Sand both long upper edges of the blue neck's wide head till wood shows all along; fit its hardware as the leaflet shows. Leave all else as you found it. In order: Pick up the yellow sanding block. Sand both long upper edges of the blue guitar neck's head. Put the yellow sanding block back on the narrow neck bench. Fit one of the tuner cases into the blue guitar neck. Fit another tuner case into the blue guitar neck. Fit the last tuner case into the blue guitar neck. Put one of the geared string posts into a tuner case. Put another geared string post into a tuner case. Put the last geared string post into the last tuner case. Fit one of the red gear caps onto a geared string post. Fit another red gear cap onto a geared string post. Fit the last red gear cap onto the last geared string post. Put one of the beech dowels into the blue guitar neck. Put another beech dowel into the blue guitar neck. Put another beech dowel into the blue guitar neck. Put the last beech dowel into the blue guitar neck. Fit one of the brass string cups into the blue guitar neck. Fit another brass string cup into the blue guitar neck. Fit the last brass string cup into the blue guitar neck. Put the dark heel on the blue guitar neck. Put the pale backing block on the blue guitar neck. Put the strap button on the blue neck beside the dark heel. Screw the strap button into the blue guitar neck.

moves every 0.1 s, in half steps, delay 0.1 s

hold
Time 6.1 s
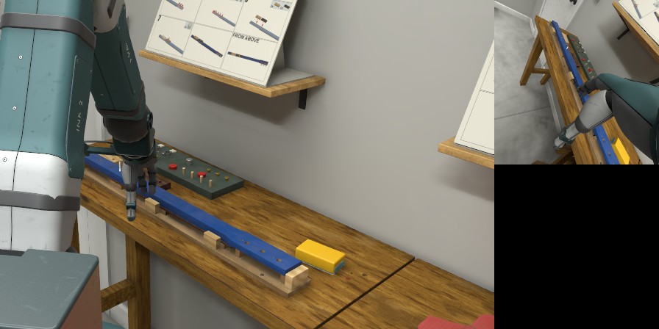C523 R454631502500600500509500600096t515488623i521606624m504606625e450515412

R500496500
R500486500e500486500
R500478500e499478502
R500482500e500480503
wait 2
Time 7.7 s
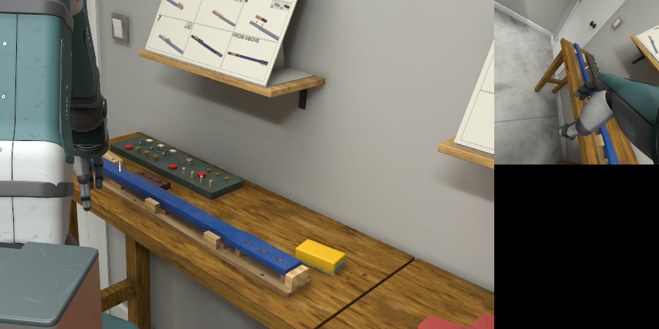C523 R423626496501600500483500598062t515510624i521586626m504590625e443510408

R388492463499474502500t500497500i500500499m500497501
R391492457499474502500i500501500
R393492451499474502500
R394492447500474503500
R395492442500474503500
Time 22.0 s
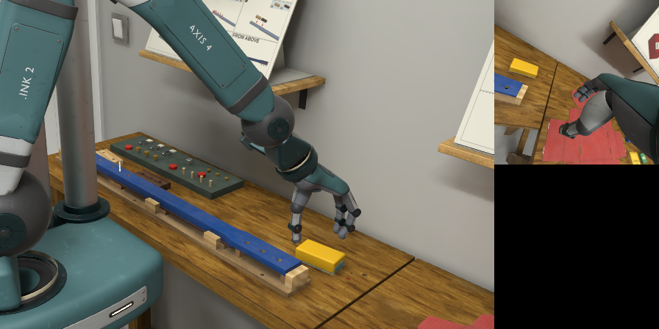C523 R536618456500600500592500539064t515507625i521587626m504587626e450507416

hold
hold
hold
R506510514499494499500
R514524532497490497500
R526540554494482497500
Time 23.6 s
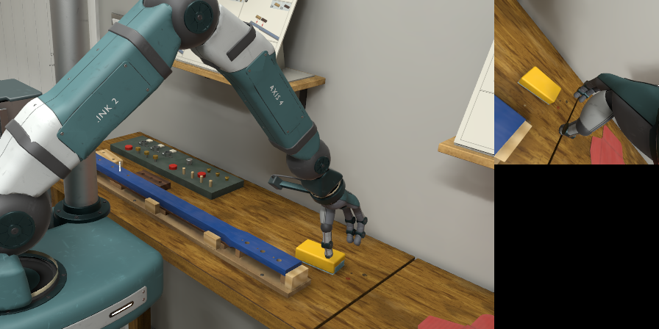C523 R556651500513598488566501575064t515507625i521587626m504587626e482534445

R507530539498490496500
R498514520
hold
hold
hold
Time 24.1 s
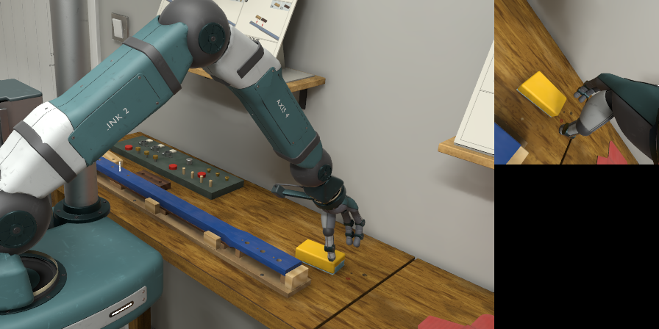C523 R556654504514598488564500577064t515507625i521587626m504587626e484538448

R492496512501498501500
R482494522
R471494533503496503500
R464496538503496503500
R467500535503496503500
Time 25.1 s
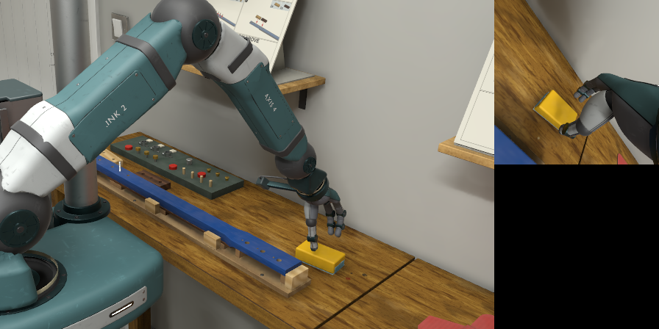C523 R548653513513599491560500580064t515507625i521587626m504587626e480538452

R495510506500498500500
R488522510
R489532509500498500500
R493534504
R497530500
R497528500
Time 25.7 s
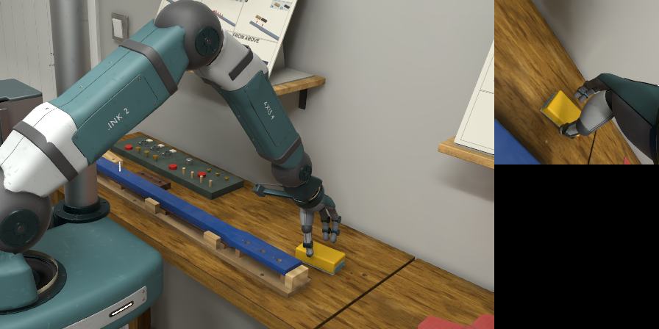C523 R547661515513599491559500580064t515507625i521587626m504587626e482542455

R500524500
R500522500
R499514499
hold
hold
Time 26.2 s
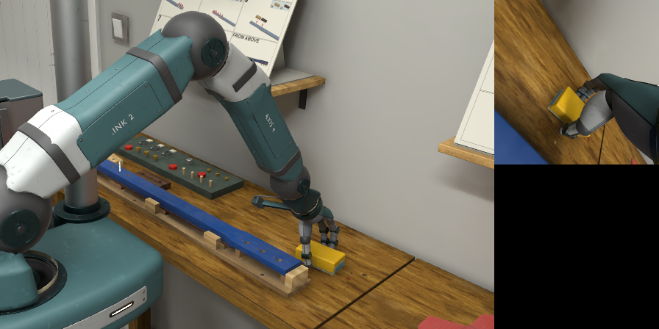C523 R546665515513599491559500580064t515507625i521587626m504587626e483545456

R500500500t500504500i500496500m500495500
hold
Rt500504500i500496500m500495500
Rt500504500i500496500m500494500
Rt500504500i500496500m500494500
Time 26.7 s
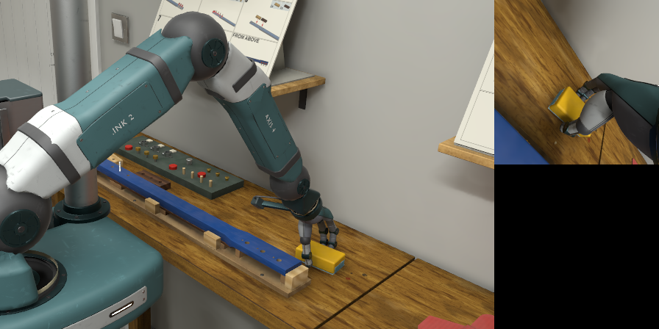C523 R546665515513599491559500580053t515512625i521581626m504579626e483545456

Rt500504500i500496500m500494500
Rt500504500i500495500m500499500
Rt500499500i500495500m500500499
Rt500500499i500499500m500498499
Rt501513498i500492498m500493498
Rt502528495i500484497m500489498
Rt503537490i499478494m500487496
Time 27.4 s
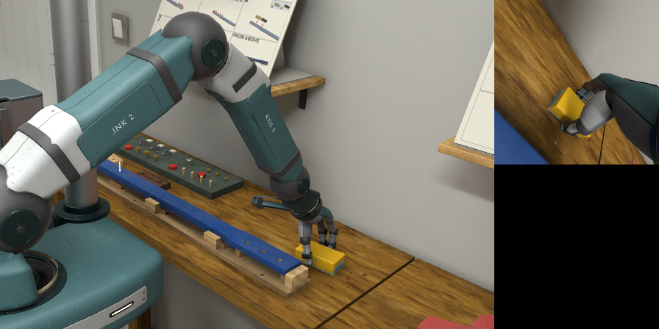C523 R546665515513599491559500580046t515515624i521576625m504576625e483545456

Rt503535491i499479495
Rt503535490i499477494m500486496
Rt502534490
hold
hold
R500480500
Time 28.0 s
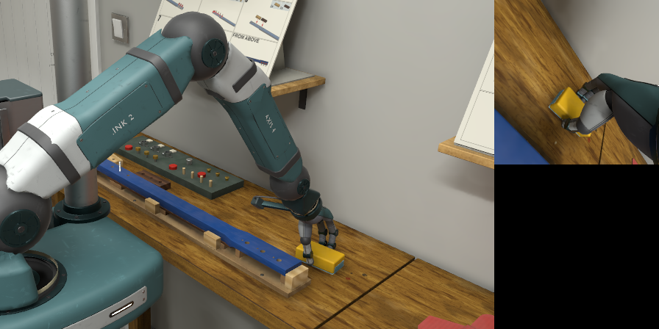C523 R546665515513599491559500580042t516517624i521574625m504575625e483545456

R499458499
R496430496
R487416491500502503500
R467424477503508506500
R448444462507514510500
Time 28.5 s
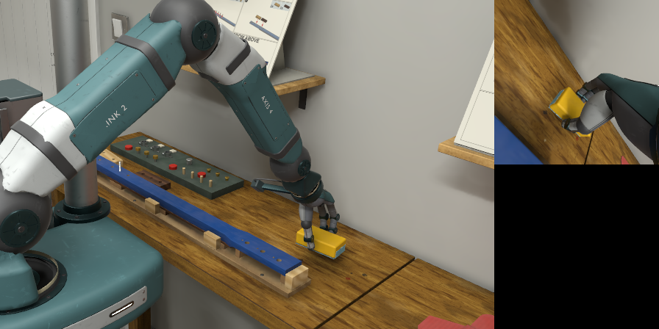C523 R545651514512599491560500580042t515517624i521574625m504575625e477534451

R436462454509516511500
R433472451509518511500
R435478453509516511500
R441482458507514510500
R454490473504510507500
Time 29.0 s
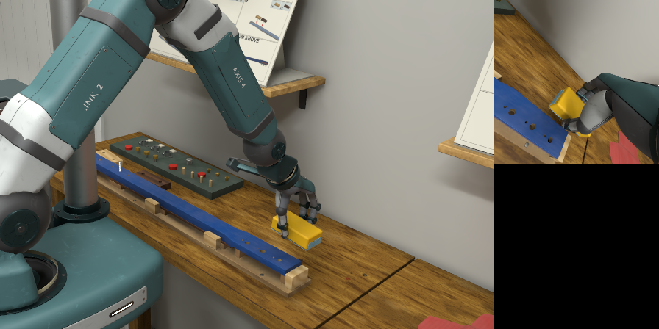C523 R527642501502600499572499570042t515517624i521574625m504575625e467521442

R469498490503504506500
R483502501
hold
hold
hold
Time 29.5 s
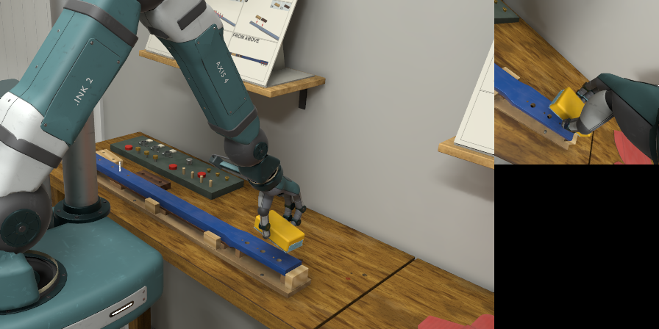C523 R523642500500600500573500568042t515517624i521574625m504575625e465520441

R498502496504500496500
R494504492508500491500
R488508486515502484500
R482512484521502481500
R481516482525502477500t501534490
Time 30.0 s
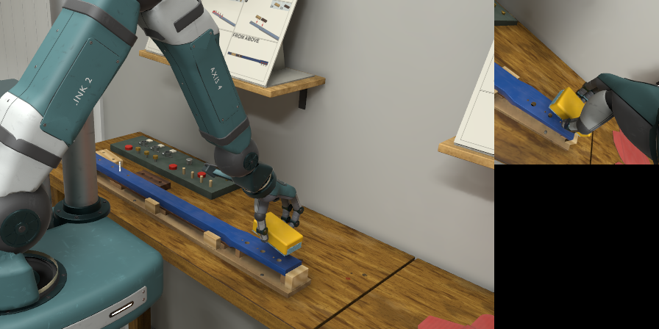C523 R521644498510599510573486567042t515517624i521574625m504574625e465519441

R481516482526502475500
R481516479526502475500
R481516479526502475500
R481518479526502475500
R482518481526502475500
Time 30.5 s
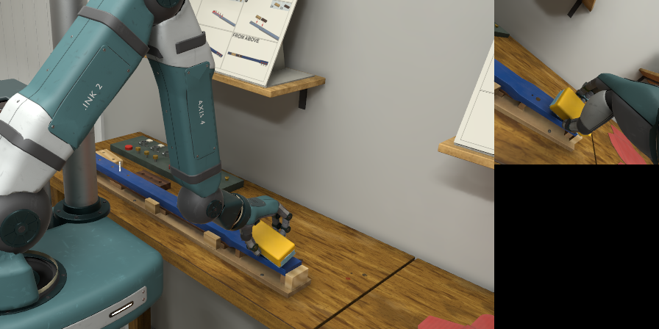C523 R517647494531590531568456559042t514517624i521574625m504575625e471526446

R482518481525502477500
R484518485523500478500
R490520490518500484500
R497522500510500490500
R502520507504500496500
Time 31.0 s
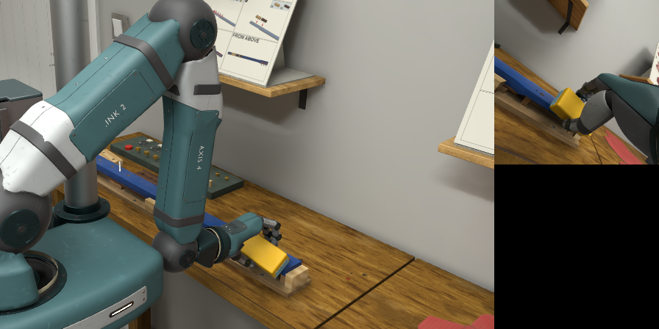C523 R514652492545577545560437549042t514517624i521574625m504575625e480541455

R503516511501498499500
R503510508
hold
hold
hold
R495502509501498501500
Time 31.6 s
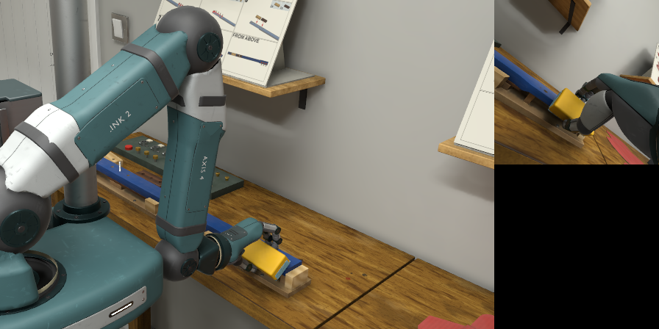C523 R515654493545577545559436549041t514517624i521574625m504574625e481543456

R484502520501494501500
R473502529500490500500
R470502532500490500500t505535490m501487497
hold
R504502501501500501500
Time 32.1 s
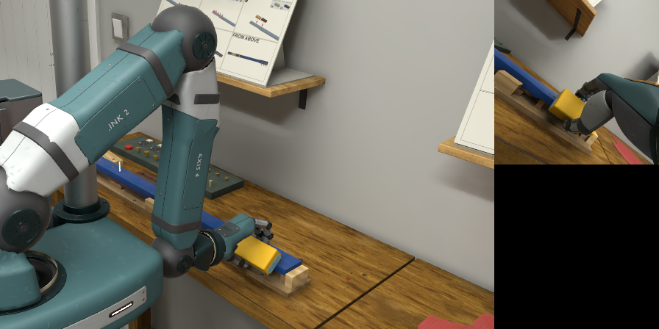C523 R510654498543577548556436552041t513517624i521574625m504574625e479543459

R519504485501506501500
R526504478500508500500
R518504487
R499504507500498500500
R481504523501494501500
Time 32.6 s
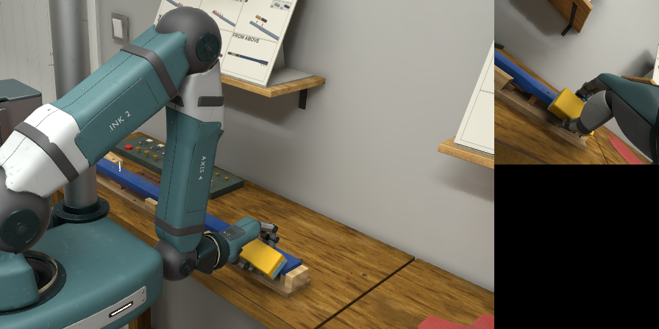C523 R513654495544576547557436551041t514517624i521574625m504574625e481544458

R473502532501490501500
hold
R504502501499500501500
R522504485499506501500
R529504478500508500500
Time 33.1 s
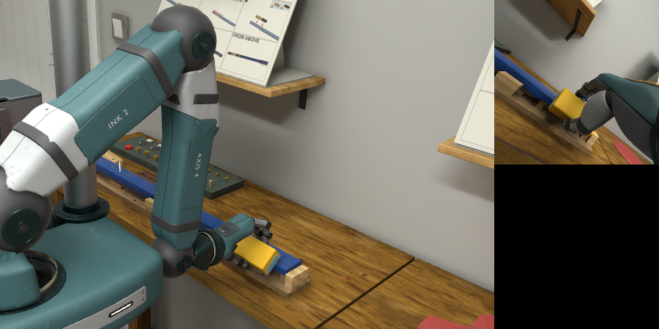C523 R512654496543577547557436552041t515517624i521574625m504574625e480543458

hold
R499504507501498501500
R481504523501494501500
R473504532500490500500
hold
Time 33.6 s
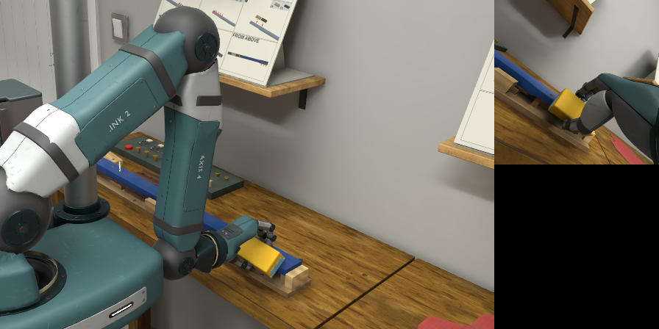C523 R511654497543576548556436552041t513517624i521574625m504574625e479544459

R504504501500500500500
R522504485501506501500
R529504478500508503500
hold
R499504507500498500500
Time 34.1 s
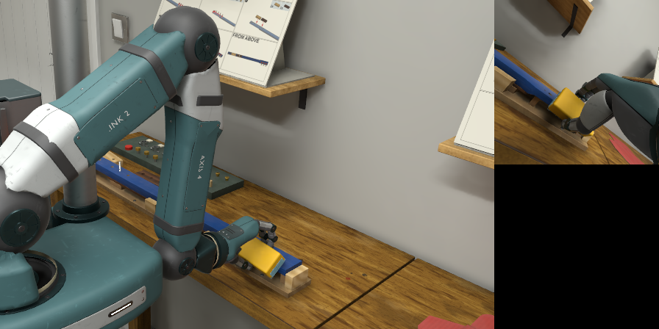C523 R514654494544577546558436550041t516517624i521574625m504574625e481543457

R482504525500492500500
R473504532500490500500
R482504522
R504504501501500501500t506535489
R522504485501506501500
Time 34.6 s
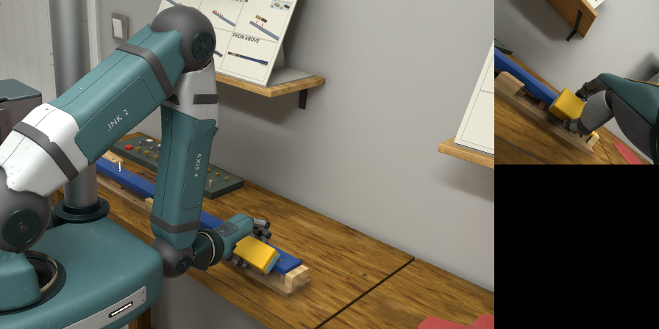C523 R511654497543576548557436552041t516517624i521574625m504574625e479544459

R529504478501508501500
hold
R499504507499498501500
R482504525499492501500t500535489m500489497
R474504531500490500500
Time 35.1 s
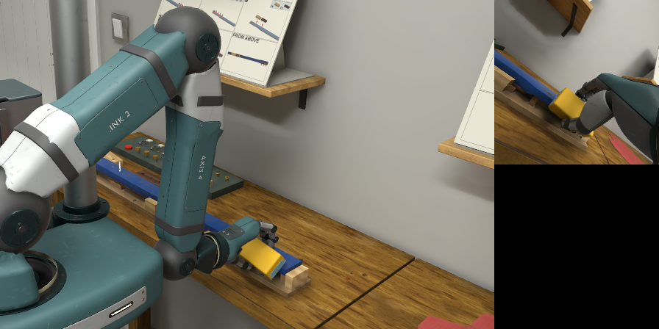C523 R512654496544577547557436551041t515517624i520574625m504574625e480543458

hold
R504504501500500500500
R521504487501506501500
R529504478501508501500
hold
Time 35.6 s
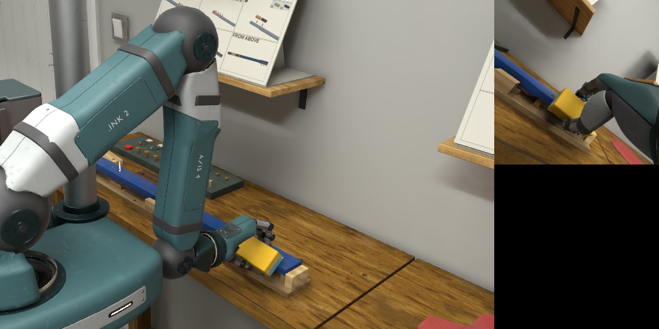C523 R513654495544576547558436550041t515517624i521574625m504574625e481544458

R497504509499498501500
R482504525499492501500
R473504532500490500500
R482504522
R504504501500500500500t506535490
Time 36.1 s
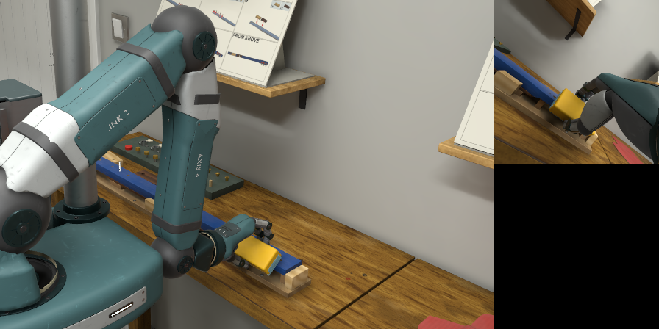C523 R510654498543577548556436552041t513517624i521574625m504575625e479544459

R522504485501506501500
R529504478501508501500
hold
R499504507499498501500
R482504525499494501500
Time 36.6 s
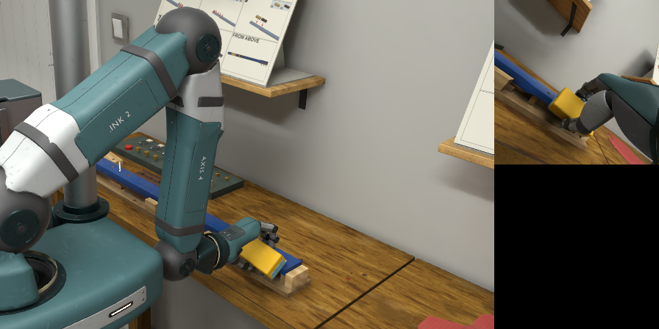C523 R513654495544577547558436551041t515517624i521574625m504574624e481544458

R474504531500490500500
hold
R504504501500500500500
R522504485501506501500
R529504478501508501500
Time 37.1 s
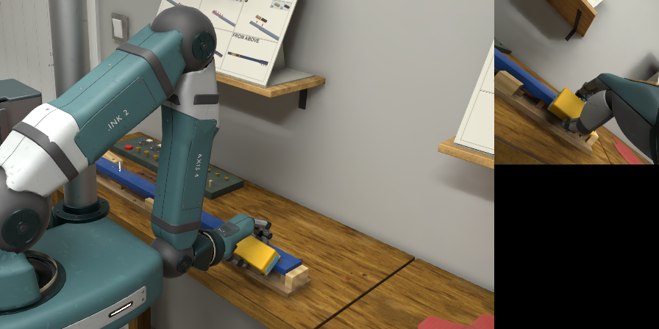C523 R512654496544576547557436551041t516517624i521574625m504574624e480544459

hold
R499504507499498501500
R484504523499494501500
R474504531500490500500
hold
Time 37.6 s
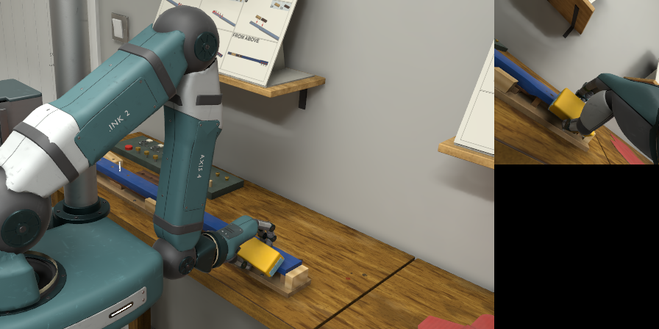C523 R511654497543577548557436552041t514517624i520574625m504574624e479544459

R503504503500500500500
R521504487501506501500
R529504478501508501500
hold
R500504506500498500500
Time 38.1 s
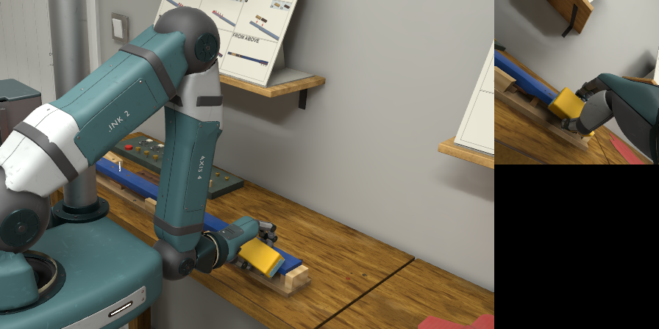C523 R514654494545576547558436550041t517517624i521574625m504574624e481544457

R484504523500494500500t501535489m500489498
R474504531499490501500
hold
R503504503500500500500
R522504485501506501500
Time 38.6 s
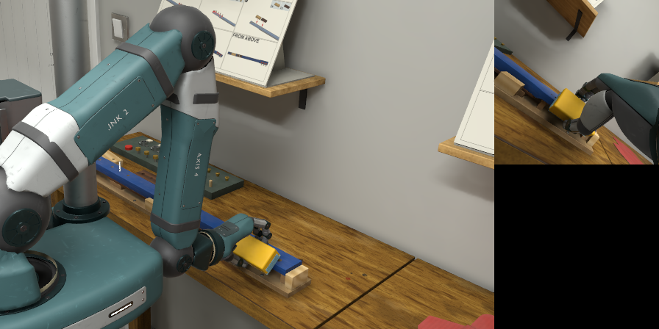C523 R511654497543577548556436552042t515517624i521574625m504574625e479544459

R529504478501508501500
hold
R499504507500498500500
R482504525500492500500
R474504533500490500500
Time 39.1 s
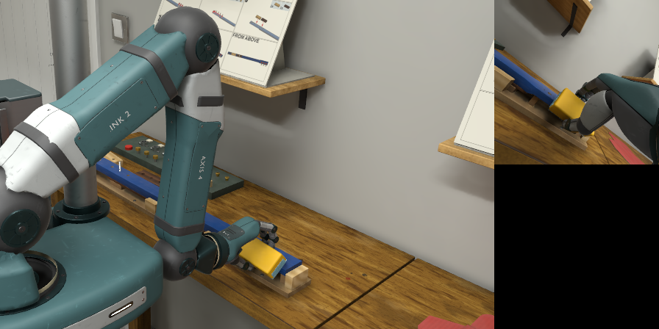C523 R512654496544576547557436551042t513517624i520574625m504574625e480544458

R482504522
R504504501500500500500
R522504485501506501500
R529504478500508503500
R526504481499508501500
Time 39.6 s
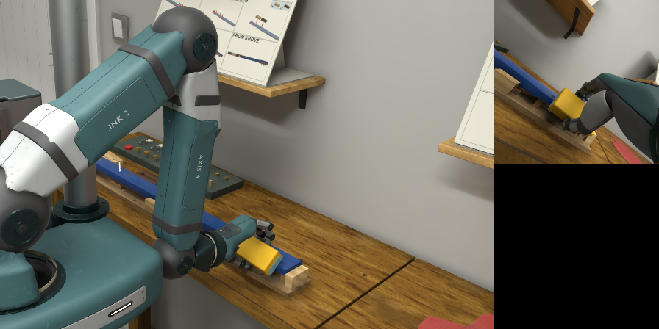C523 R514654495544577546558436550041t515517624i521574625m504574625e481544458

R515504490500504500500
hold
hold
hold
R497504509500498500500
R486504520500494500500
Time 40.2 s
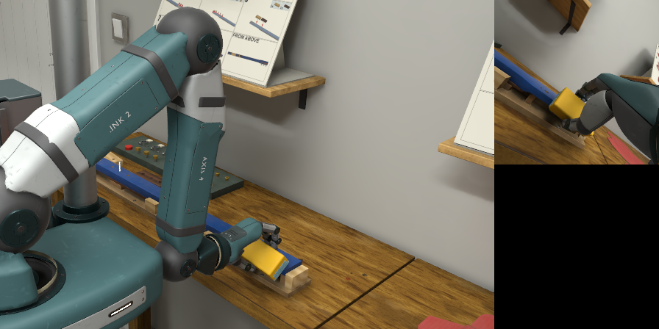C523 R515654494545576546558436549041t515517624i521574625m504574625e481544457

R478504529499492501500
R471504533499490501500
hold
R503504503501500501500
R521504487501506501500t506535490m501487497
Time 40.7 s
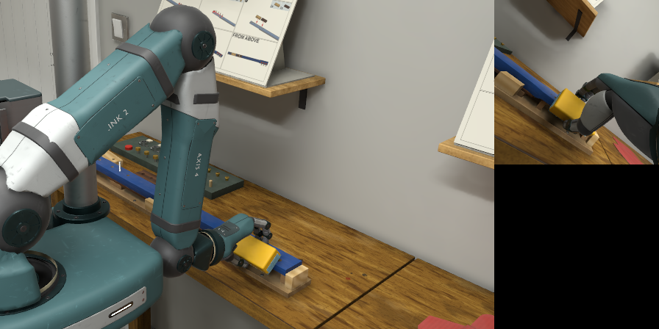C523 R510654498543577548556436553041t513517624i520574625m504575625e479544459

R529504478500508500500
R519504485500506500500
R499506507501498501500
R482504525501494501500
R474504531500490500500
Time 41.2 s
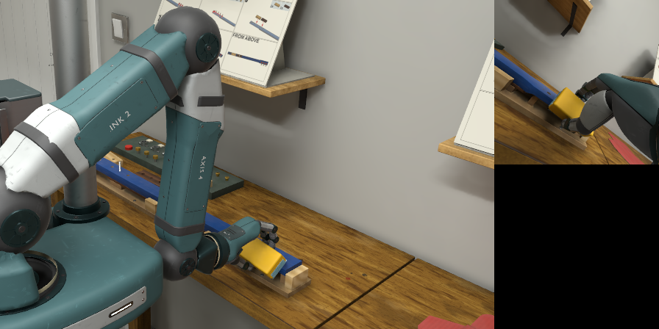C523 R512654496544576547557436551041t514517624i521574625m504574625e480544458

hold
R503504503500500500500
R521504487500506503500
R529504478500508503500
hold
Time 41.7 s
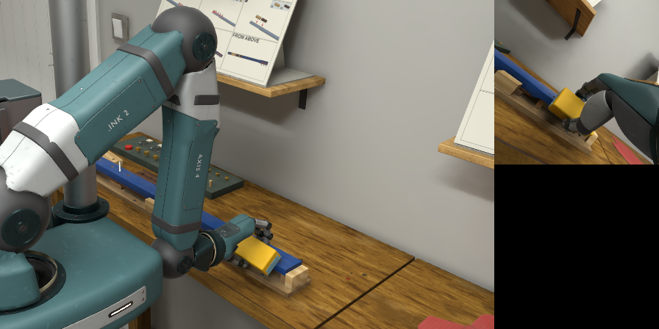C523 R512654496544577547558436551041t516517624i521574625m504574625e480543458

R500504506500498500500
R482504525500492500500
R473504532500490500500
R482504522
R504504501500502500500
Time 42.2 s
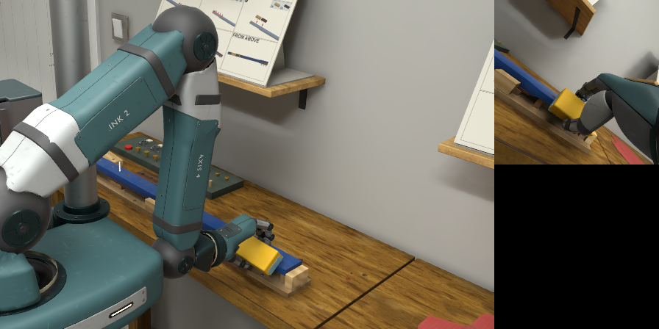C523 R510654498543577548556436552041t514517624i521574625m504574625e479544459

R522504485501506501500
R529504478501508501500
hold
R499506507500498500500
R482504522500492500500
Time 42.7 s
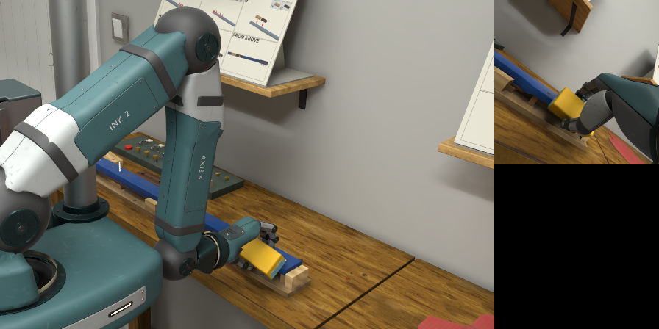C523 R513654495544576547558436550041t516517624i521574625m504574625e481544458

R474504531500490500500
hold
R504504501499500501500
R522504485500506503500
R529504478501508501500
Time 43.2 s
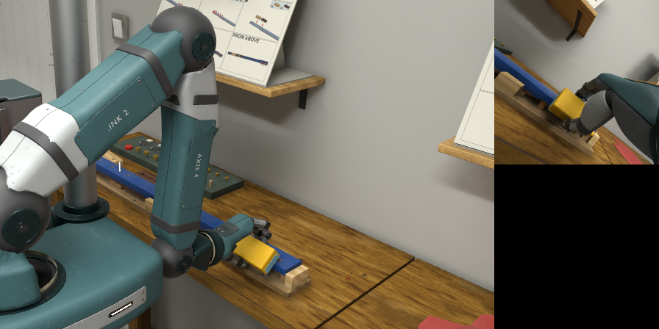C523 R511654497543577547557436552041t516517624i521574625m504574625e480544458

hold
R499504507500498500500
R482504522500494500500
R474504531500490500500
hold
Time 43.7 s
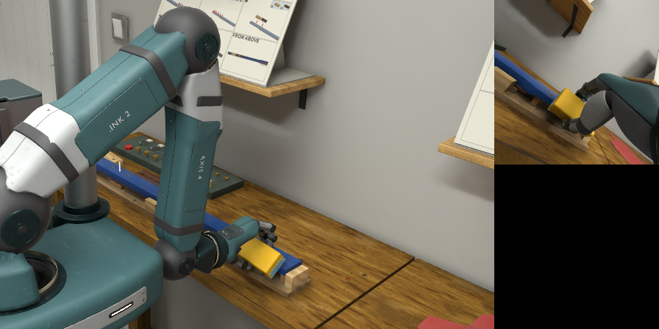C523 R512654496544576548557436551041t515517624i521574625m504574625e479544459

R503504503499500501500
R522504485500506503500
R529504478501510501500
R521504487500506500500
R499504507500498500500
